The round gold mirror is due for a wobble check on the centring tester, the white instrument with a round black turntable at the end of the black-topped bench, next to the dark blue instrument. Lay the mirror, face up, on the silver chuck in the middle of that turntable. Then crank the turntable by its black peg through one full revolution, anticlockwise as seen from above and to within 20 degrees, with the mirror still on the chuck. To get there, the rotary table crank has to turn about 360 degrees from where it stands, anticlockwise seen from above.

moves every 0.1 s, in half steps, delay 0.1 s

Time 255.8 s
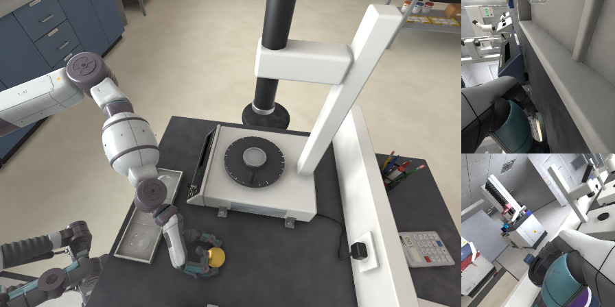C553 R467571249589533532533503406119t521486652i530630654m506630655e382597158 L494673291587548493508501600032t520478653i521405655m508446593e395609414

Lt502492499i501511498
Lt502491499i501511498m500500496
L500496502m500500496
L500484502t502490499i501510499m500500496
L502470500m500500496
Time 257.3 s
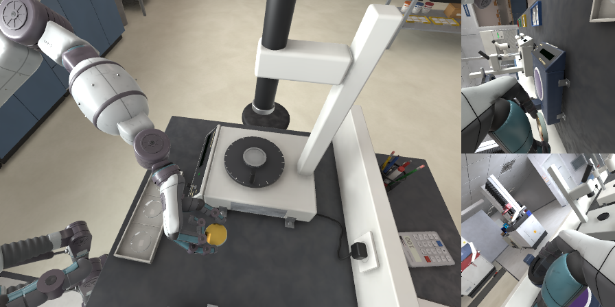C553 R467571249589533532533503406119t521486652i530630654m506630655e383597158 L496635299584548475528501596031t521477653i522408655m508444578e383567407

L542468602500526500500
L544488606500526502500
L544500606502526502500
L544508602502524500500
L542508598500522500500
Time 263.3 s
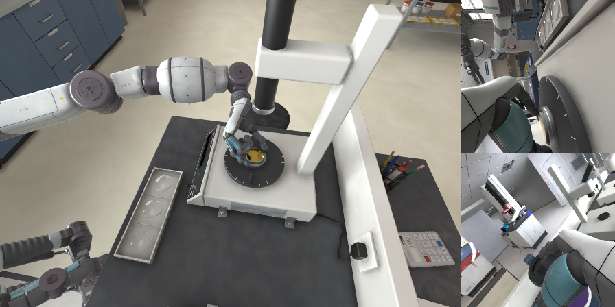C553 R467571249589533532533503406119t521486652i530630654m506630655e382597158 L525641361562549438570501571042t522485653i522399655m508446592e404611395

L494454504
L488450512
L479450521
L473458529
L469468533
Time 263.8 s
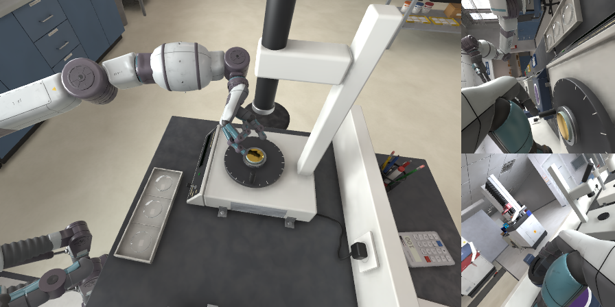C553 R467571249589533532533503406119t521486652i530630654m506630655e382597158 L521628365562549438570501571042t522485653i522399655m508445593e400600401

L475482525
hold
hold
hold
hold
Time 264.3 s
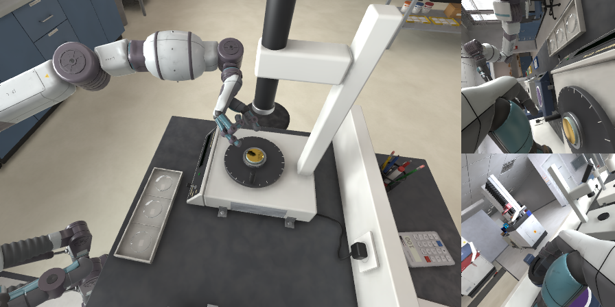C553 R467571249589533532533503406119t521486652i530630654m506630655e382597158 L518625368562548438570501571042t522485653i522399655m508445593e396596407

L498498502
Lt500503501i501495501m500500505
Lt500512501i504489501m499498524
Lt500520500i506479500m498473550
Lt500520499i510477498m500434553
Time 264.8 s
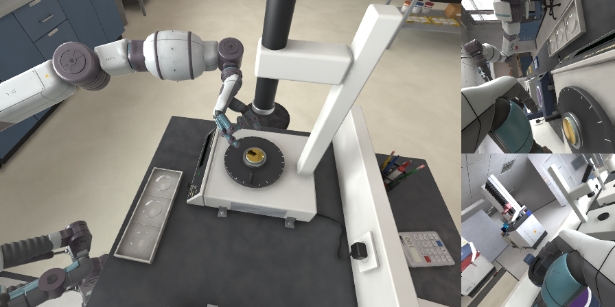C553 R467571249589533532533503406119t521486652i530630654m506630655e382597158 L518625368562548438570501571053t522492654i524391656m508446609e396596407

Lt500518497m502436534
L500500500t500510498i506492499m502457510
Lm501479501
Li501499500m500489500
hold
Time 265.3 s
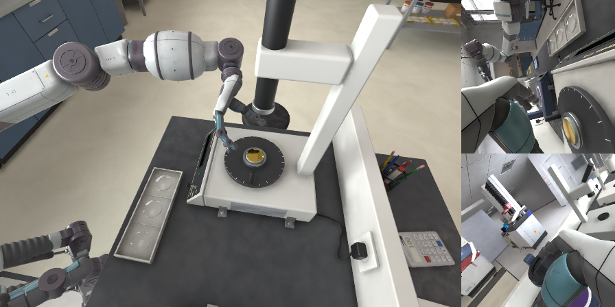C553 R467571249589533532533503406119t521486652i530630654m506630655e382597158 L518625368562548438570501571119t521514652i534370654m509373655e396596407

hold
L498500490494486506500t500493501i500505501m500502499
L497500480488474512500t500490502i500508501m500506500
L493498478483468513500t500488501i500510501m500509500
L493498480483466513500t500489500i500510500m500510500
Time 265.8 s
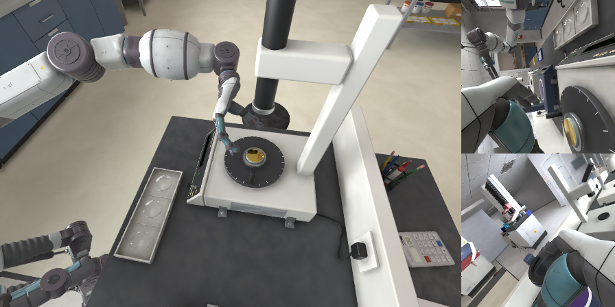C553 R467571249589533532533503406119t521486652i530630654m506630655e382597158 L518626365568549444558511581106t522504654i534379655m509375655e390590415

L495498480483466513500t500490500i500510500m500511500
L495500478481468513500t500490500i500510500m500511500
L495500478481468513500t500490500i500510500m500511500
L495500482481468513500t500489500i500510500m500511500
L495498482483466513500t500490500i500510500m500511500
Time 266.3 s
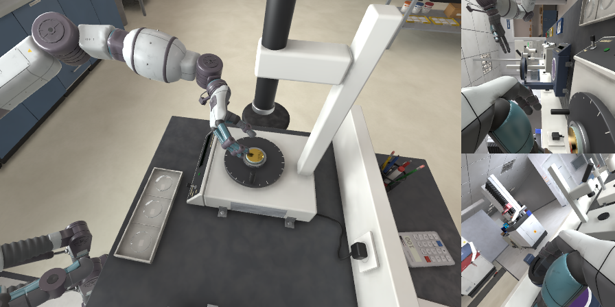C553 R467571249589533532533503406119t521486652i530630654m506630655e382597158 L518626360576550459529530591073t522488653i534395655m509393654e379584426

L497498482483466515500t500491500i500510500m500511500
L497498480483468515500t500492500i500505500m501511500
L497500480481468513500t500499500i500505500m501505500
L497498480481468513500t500498500i500504500m500504500
L497498484483466513500t500501500i500501500m500501500
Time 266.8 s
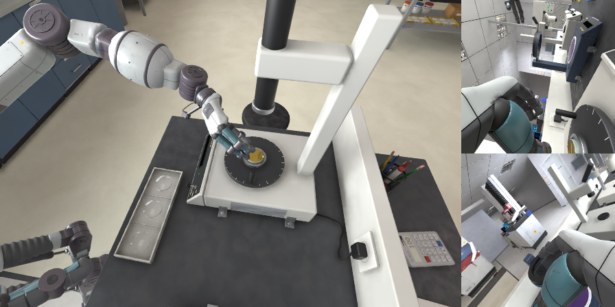C553 R467571249589533532533503406119t521486652i530630654m506630655e382597158 L517626356579555474496546588053t522479654i534406655m509406655e373582432

L497498482483466513500t500495499i500503499m500504499
L497498482483468513500t500499500i500501500m500501500
L499498482483468513500t500498500i500502500m500501500
L501498482483468513500t500494500i500504500m500503500
L501500482483466513500t500499500i500501500m500499500
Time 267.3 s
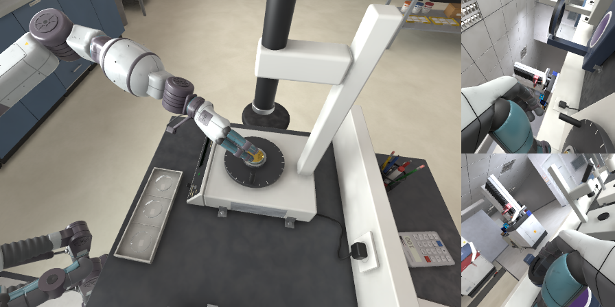C553 R467571249589533532533503406119t521486652i530630654m506630655e382597158 L517625352577562488467555576048t522477653i534408655m509408654e371587437

L501498484484466511500i500499500m500499500e517582515
L499498484484468511500e520570505
L501496482484468511500e524554491
L501496482483466513500
L501498480483466513500
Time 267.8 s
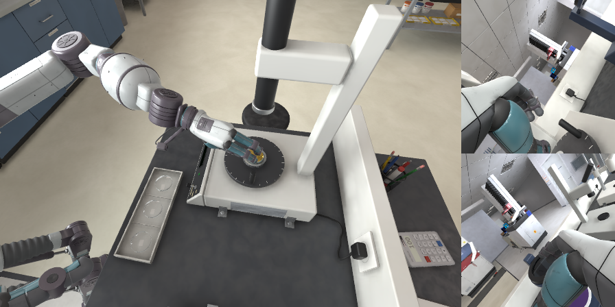C553 R467571249589533532533503406119t521486652i530630654m506630655e383597158 L516625348570571500440560553047t522476653i534408655m509408654e376604438

L501498480483468513500
L501498482483468513500
L501498482485466513500
L503498480485466513500
L503500478485466513500
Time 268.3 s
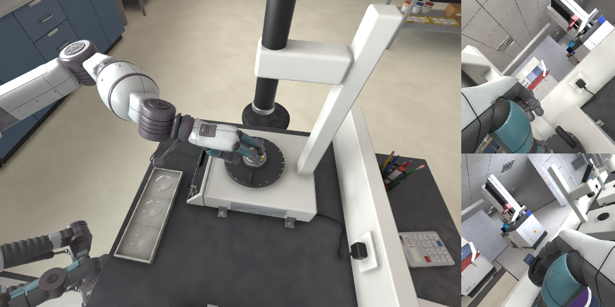C553 R467571249589533532533503406119t521486652i530630654m506630655e383597158 L516625344558581509419556518047t522476653i534408655m509408654e385607429

L503500478483466513500
L501498480483468513500
L501498480485468513500
L501498478485466513500e528470441
L503498476485468513500e520454443
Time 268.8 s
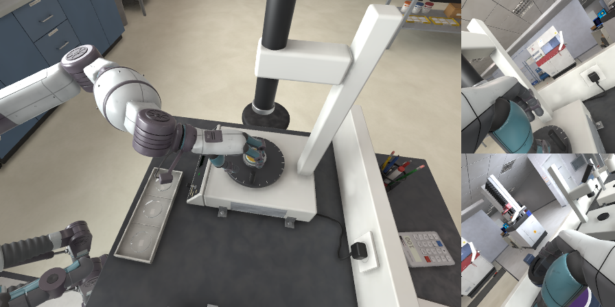C553 R467571249589533532533503406119t521486652i530630654m506630655e383597158 L516625339544589511412545484047t522476653i534408655m509408654e393603416

L503498484492480510500e510456460
L500500494
hold
hold
L510514506t500498500i500502500m500501500e498494500
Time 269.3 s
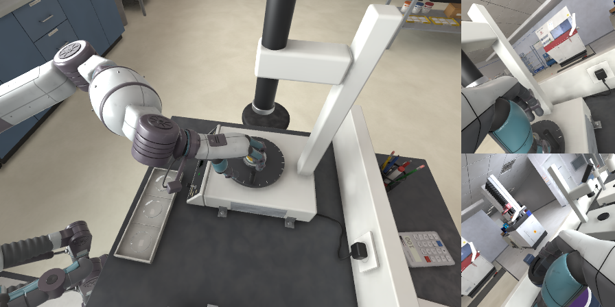C553 R467571249589533532533503406119t521486652i530630654m506630655e382597158 L516625337539591511412540475047t522476653i534408655m509408654e395597411

L520528511t500495500i500506500m500505500e500496498
L522536513t500491500i500509500m500508500e504514500
L520540511t500489500i500510500m500510500e506526502
L514542509t500489500i500511500m500511500e506526502
L510534504t500490500m500511500e504520502
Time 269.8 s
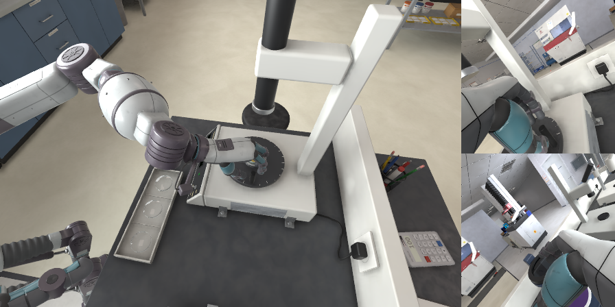C553 R467571249589533532533503406119t521486652i530630654m506630655e383597158 L520634339539591511412540475028t522466653i534418655m509417654e395600410

L504530500t500497500i500506500m500505500e502514502
L502522500t500497500i500505500m500505500
Lt500498499i500502499m500501499
L500504500t500493498i499504499m500503499
hold
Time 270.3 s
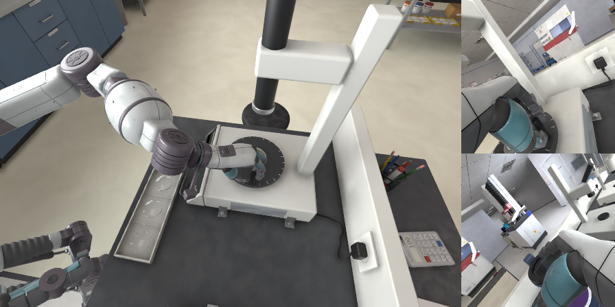C553 R467571249589533532533503406119t521486652i530630654m506630655e383597158 L521639340539591511412541475012t522459653i534426655m509427654e396603411

Li499503499
Li500504499m500502500
hold
Lt501495499
Li499505499
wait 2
L508500498t501497499
L518500497500500498500i499503499
L530500497t501497500m500499500
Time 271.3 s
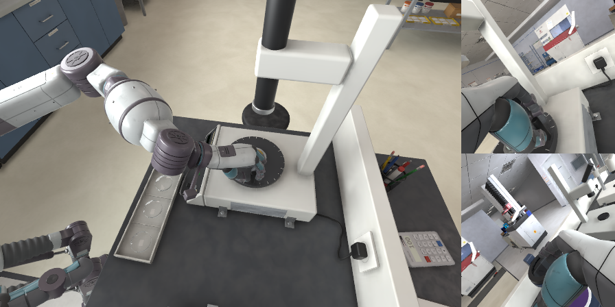C553 R467571249589533532533503406119t521486652i530630654m506630655e383597158 L522639339539591511412541475009t521458653i534427655m509429653e396603410

L536500497
L540500504500500498500
L540502508t500497499
L538502513500500496500
L537502517t499498499
